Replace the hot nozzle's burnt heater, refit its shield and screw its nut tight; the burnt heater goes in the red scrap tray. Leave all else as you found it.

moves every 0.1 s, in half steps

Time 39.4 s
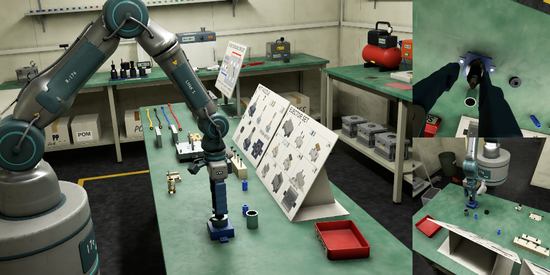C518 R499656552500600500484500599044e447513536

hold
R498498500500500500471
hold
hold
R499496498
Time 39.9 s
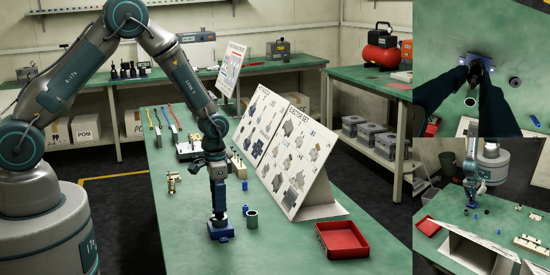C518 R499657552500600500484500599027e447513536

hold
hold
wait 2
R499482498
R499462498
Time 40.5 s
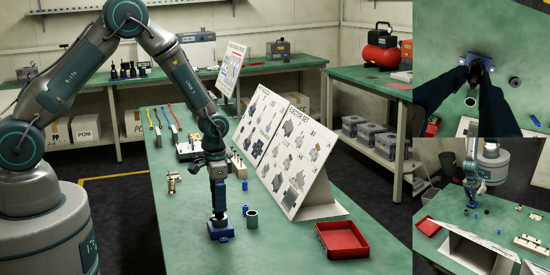C518 R499656552500600500484500599027e447513536

R499436498
R499420498
R499408498
R501408496
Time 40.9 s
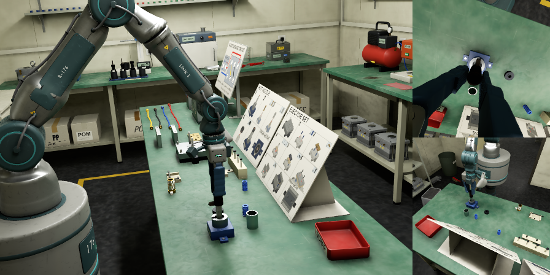C518 R499641552500600500484500599027e439505533

R514418493500496500500
R534436486500490498500
R569464472500480494500
R600488461500474490500
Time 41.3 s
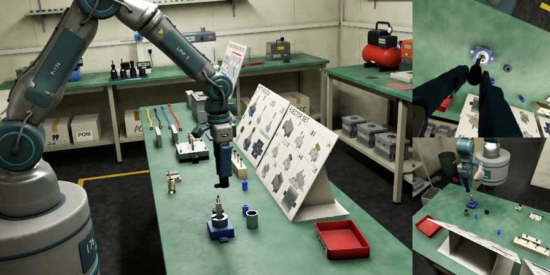C518 R506628549502600500477500597027e435501530

R621506452499468487500
R630510448497466487500
R635510447498464485500
R635510447496464484500
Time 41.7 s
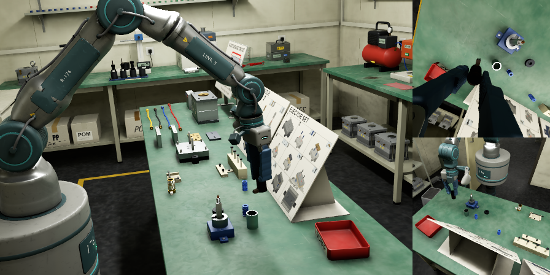C518 R532630539509600501455504589027e448511526

R635510447496464484500
R635512447494464484500
R630522448494464484500
R621538452494468484500
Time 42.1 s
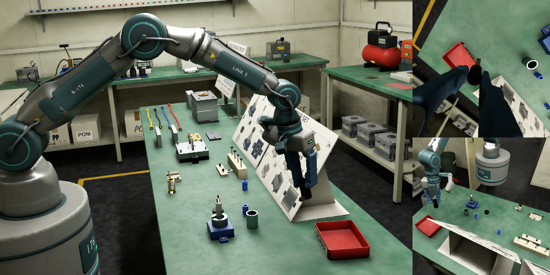C518 R559633529518598501435511575027e462527521

R594562463495476488500
R562578476496484491500
R531580491498490493500
R511568497
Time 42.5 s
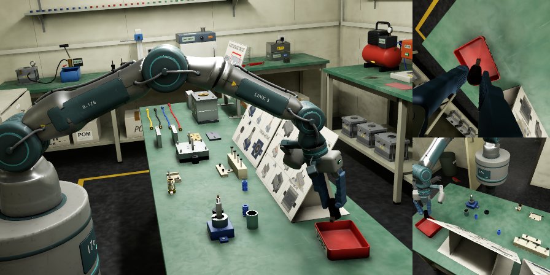C518 R574648523523597501426517565027e471545518

R500548500
R498528500
R498510501
hold
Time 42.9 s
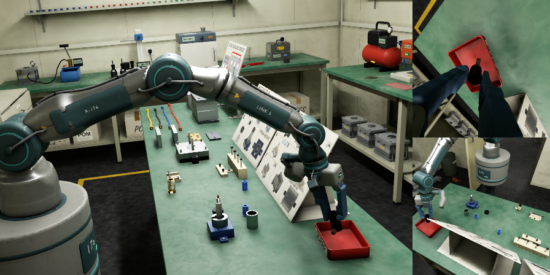C518 R574655523524597501426518565027e473550518

hold
hold
R498508500
R498520500
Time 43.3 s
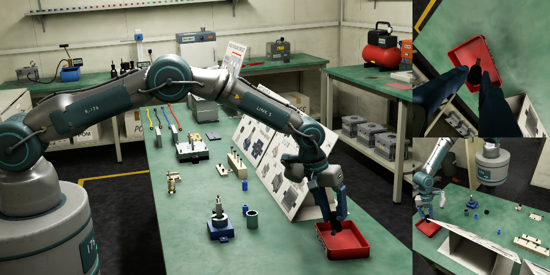C518 R574657523524597501426518565027e473550518

R496534501
R498538501
R496536501
R498528500
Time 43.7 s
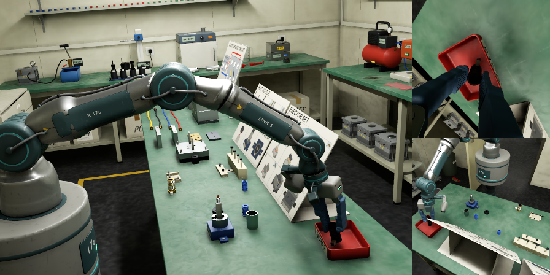C518 R574665523524597501426518565027e474555518

R498516500
R496510499
hold
R496502499
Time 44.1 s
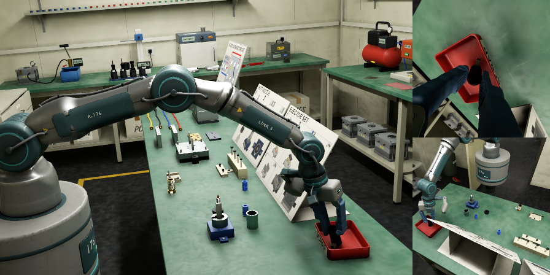C518 R574666523525597501426518565027e475557518

hold
hold
R498504500502500500514
hold
R496502499
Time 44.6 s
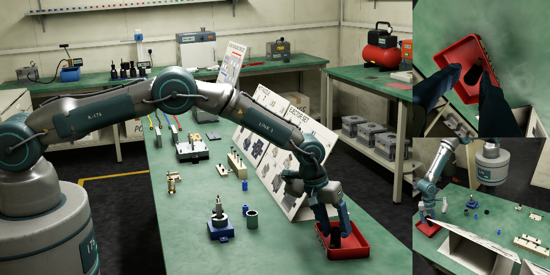C518 R574668523524597501426518565041e475558518

R496494501500500500500
R496486501
R495476503
R495450503
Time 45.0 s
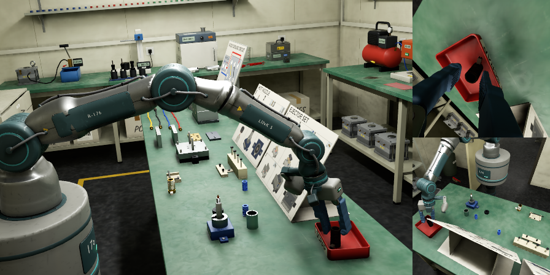C518 R574665523524597501426518565041e475556518

R493420502
R493392502
R493380504
R477390517500496502503
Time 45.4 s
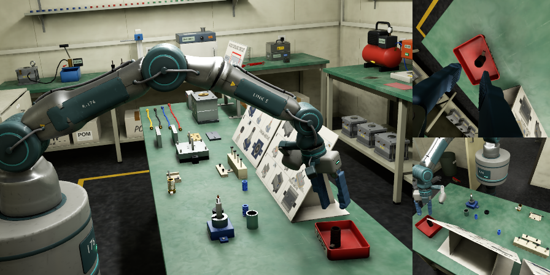C518 R573644524525597501426518565041e470544518

R455410538497492503500
R427440562497488505500
R406468580497484505500
R393490589496482507500
